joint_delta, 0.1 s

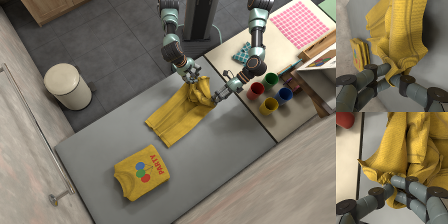R joints 32 2 77 32 -101 65, 600 -136 110, 10 50 -86, 57 -74 -36, 0, tips 0 -5 142, 12 7 144, -12 8 145. L joints 45 -13 42 38 -56 -71, 725 -51 110, 43 -69 -59, -21 56 -80, 0, tips 0 6 142, 12 -9 145, -12 -9 145. Torso joints 722. Base. Camera 1148 -304 1197, -33 2 -94, 5 100 1

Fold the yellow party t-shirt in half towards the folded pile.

R501501498501500500500t500515492i500486493m500486493 L502500497500502500500t500483490i500515493m500515493 B501498500
